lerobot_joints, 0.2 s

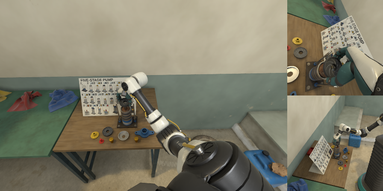R joints 28 25 95 34 -86 -12, 554 -343 219, 0 0 -100, 96 27 0, 65, tips 15 6 125, 24 86 125, 6 86 125, -10 40 61, -21 40 55. Torso joints 444. Base. Head -42 41. Camera 56 -61 756, 57 -50 -65, -67 -75 0
{"j1.pos": 27.9, "j2.pos": 24.7, "j3.pos": 94.7, "j4.pos": 33.9, "j5.pos": -85.6, "j6.pos": -11.5, "grip.pos": 68, "thumb_x.pos": 15.3, "thumb_y.pos": 6.2, "thumb_z.pos": 124.6, "index_x.pos": 24.0, "index_y.pos": 86.5, "index_z.pos": 125.1, "middle_x.pos": 6.2, "middle_y.pos": 86.5, "middle_z.pos": 125.0, "ring_x.pos": -9.9, "ring_y.pos": 40.0, "ring_z.pos": 60.7, "little_x.pos": -21.0, "little_y.pos": 40.0, "little_z.pos": 54.9, "t1.pos": 444.2, "forward.pos": 0.0, "left.pos": 0.0, "turn_left.pos": 0.0, "pan.pos": -41.7, "tilt.pos": 40.6}

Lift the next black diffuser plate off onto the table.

{"j1.pos": 26.9, "j2.pos": 32.2, "j3.pos": 100.0, "j4.pos": 41.1, "j5.pos": -88.3, "j6.pos": -7.7, "grip.pos": 52, "thumb_x.pos": 15.5, "thumb_y.pos": 15.6, "thumb_z.pos": 124.5, "index_x.pos": 23.6, "index_y.pos": 82.6, "index_z.pos": 125.1, "middle_x.pos": 6.2, "middle_y.pos": 81.0, "middle_z.pos": 124.4, "ring_x.pos": -9.9, "ring_y.pos": 40.1, "ring_z.pos": 58.3, "little_x.pos": -20.9, "little_y.pos": 40.1, "little_z.pos": 53.4, "t1.pos": 444.2, "forward.pos": 0.0, "left.pos": -0.2, "turn_left.pos": 0.0, "pan.pos": -41.6, "tilt.pos": 40.6}
